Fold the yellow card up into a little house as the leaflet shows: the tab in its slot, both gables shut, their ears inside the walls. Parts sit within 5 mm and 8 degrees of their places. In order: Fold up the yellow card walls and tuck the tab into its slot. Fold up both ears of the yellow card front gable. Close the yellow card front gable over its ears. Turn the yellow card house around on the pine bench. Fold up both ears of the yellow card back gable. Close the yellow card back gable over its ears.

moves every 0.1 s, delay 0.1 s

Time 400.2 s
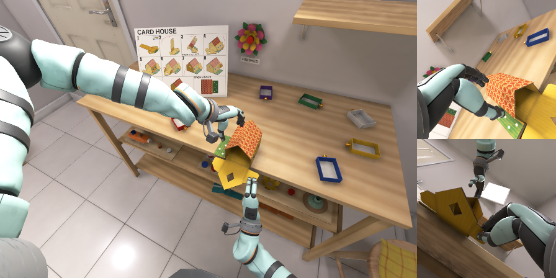C549 R526638324519505598501400505000t513532604i517542605m503542605e561626229 L511603346522597510423524441056t513495605i518427606m503427605e417533317

L477504493511517478500t500490500i500512500m500512500
L478505493510513479500t500490500i500505500m500505500
L479506494509509479500t500497500i500505500m500504500
L479508495507504477500t500496500
L477512495505498473500t500498499i500504499
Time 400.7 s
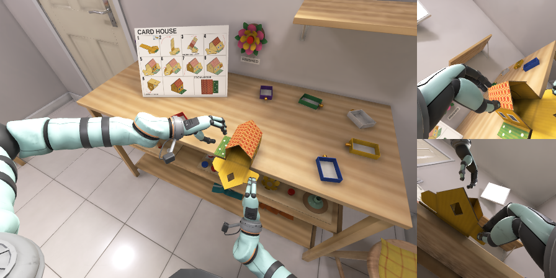C549 R527638324519505598501400505000t512532604i514542605m504542605e561626229 L499605343565574516430567474029t513482605i518440606m503440605e390575296

L475516494504494470500t500498500i500501500
L474521493504493468500
L477525490505491469500
L483528485506487473500
L488533480507482480500
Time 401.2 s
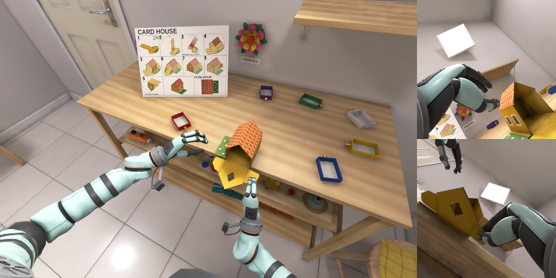C549 R527638324519505598501400505000t512532604i514542605m504542605e562626229 L488613340590533528473593477026t513480605i518442606m503441605e397609269

L491539476508475487500
L498540479508473494500
L512537488509477500500
L522530496509483503500
L524520500507489503500e528507504
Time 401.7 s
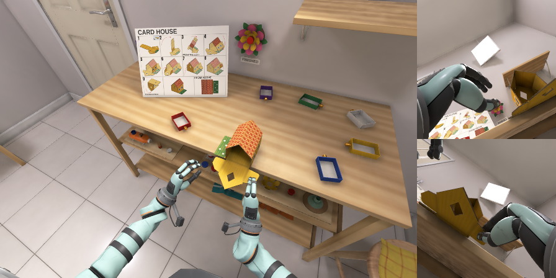C549 R527638324519505598501400505000t512532604i514542605m504542605e561626230 L485632331575507566500599489025t513480605i518442606m503441605e421626242

R500499500 L518511501504493503500e514503508
L508504500
L502500499
Rt502519492i502486494
hold
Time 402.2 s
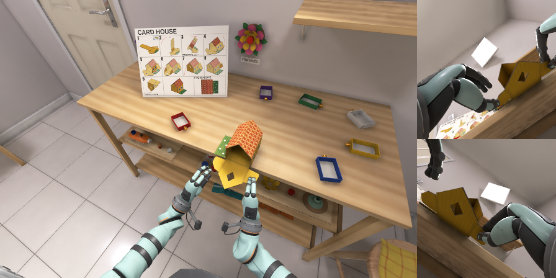C549 R526638324519505598501400505000t512532604i514542605m504542605e561626230 L492639332566505575497600496025t513480605i518442606m503441605e429628243

hold
hold
R501499499i499487494 L501498499
hold
hold
